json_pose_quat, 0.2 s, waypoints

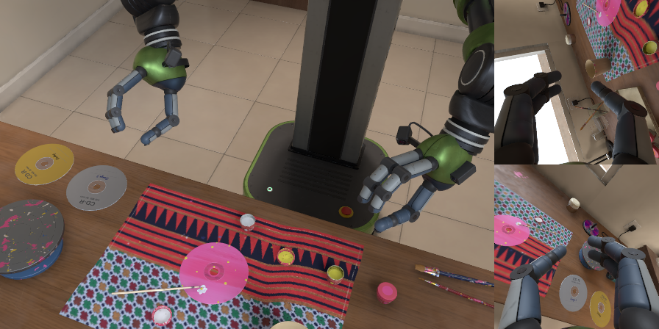R 678 -217 210, 89 -1 -45, 30 -74 60, 31, tips 0 -24 144, 12 24 146, -12 24 146. L 692 180 203, 74 -56 -37, -16 39 -91, 44, tips 0 31 145, 12 -31 147, -12 -31 147. Camera 1110 140 702, -64 -24 -73, -36 93 1
{"right": {"position": [0.678, -0.217, 0.210], "rotation": [0.192, 0.796, 0.303, 0.487], "gripper": 0.031, "thumb": [0.000, -0.024, 0.144], "index": [0.012, 0.024, 0.146], "middle": [-0.012, 0.024, 0.146]}, "left": {"position": [0.692, 0.180, 0.203], "rotation": [0.304, -0.286, 0.777, -0.471], "gripper": 0.044, "thumb": [0.000, 0.031, 0.145], "index": [0.012, -0.031, 0.147], "middle": [-0.012, -0.031, 0.147]}}

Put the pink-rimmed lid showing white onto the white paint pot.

{"right": {"position": [0.682, -0.188, 0.226], "rotation": [0.129, 0.818, 0.157, 0.537], "gripper": 0.037, "thumb": [0.000, -0.028, 0.145], "index": [0.012, 0.027, 0.146], "middle": [-0.012, 0.027, 0.146]}, "left": {"position": [0.700, 0.148, 0.219], "rotation": [0.369, -0.132, 0.775, -0.495], "gripper": 0.045, "thumb": [0.000, 0.032, 0.145]}}
